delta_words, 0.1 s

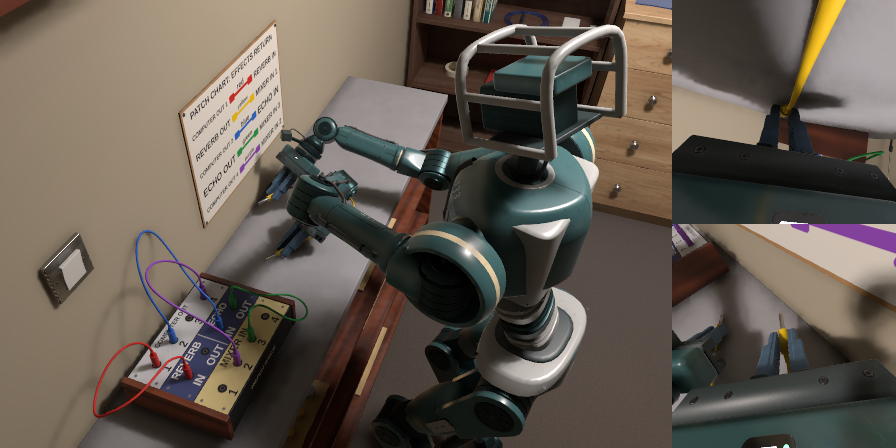R -166 1017 1181, -65 57 -50, -62 0 79, 13. L -135 1063 1028, -68 57 -45, 56 1 -83, 13. Base. Camera 1078, 0 69 72, 100 1 0

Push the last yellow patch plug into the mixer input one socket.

R right 0 close 12 L left 1 down 2 away 1 cw 1 close 12 B500500500
